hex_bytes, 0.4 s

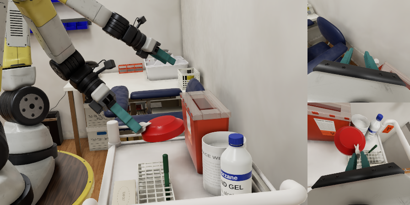R -71 299 839, 68 70 -21, 12 -39 -91, 16. L 44 183 1269, 69 58 44, 54 0 -84, 42. Camera 1341, -2 27 96, 100 7 0

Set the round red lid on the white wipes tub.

908B6A9B488280477FE3B8008047FB8008008009D7
